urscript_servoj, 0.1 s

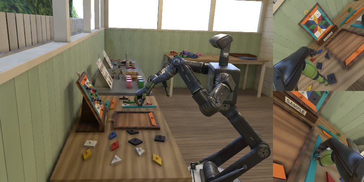R joints 97 11 -111 79 62 -58 78, 600 5 61, 1 0 -100, 100 7 1, 6, tips 15 36 124, 24 57 126, 6 57 125, -10 41 58, -21 40 53. L joints 56 64 -16 111 69 -103 26, 453 379 259, 0 0 -100, -100 0 0, 96, tips 15 12 123, 21 -106 124, 4 -106 125, -13 -107 122, -28 -104 102. Torso joints 356. Base. Camera 405 1772 666, 12 -95 -27, -99 -14 3
servoj([1.6899, 0.1964, -1.9436, 1.3723, 1.0855, -1.0063, 1.3548]) # right
rq_move(240) # right
set_thumb([0.015, 0.036, 0.124]) # right
set_index([0.024, 0.057, 0.126]) # right
set_middle([0.006, 0.057, 0.125]) # right
set_ring([-0.010, 0.041, 0.058]) # right
set_little([-0.021, 0.040, 0.053]) # right
servoj([0.9755, 1.1230, -0.2735, 1.9369, 1.1992, -1.7951, 0.4591]) # left
rq_move(0) # left
set_thumb([0.015, 0.012, 0.123]) # left
set_index([0.021, -0.106, 0.124]) # left
set_middle([0.004, -0.106, 0.125]) # left
set_ring([-0.013, -0.107, 0.122]) # left
set_little([-0.028, -0.104, 0.102]) # left
set_torso([0.356])
set_base([0.000, 0.000, 0.0000])

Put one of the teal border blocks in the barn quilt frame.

servoj([1.7491, 0.1855, -1.9341, 1.5203, 1.0821, -1.2191, 1.6580]) # right
rq_move(255) # right
set_thumb([0.015, 0.047, 0.121]) # right
set_index([0.023, 0.052, 0.124]) # right
set_middle([0.006, 0.051, 0.123]) # right
set_ring([-0.010, 0.041, 0.057]) # right
set_little([-0.021, 0.040, 0.052]) # right
servoj([0.9759, 1.1223, -0.2740, 1.9361, 1.1993, -1.7952, 0.4587]) # left
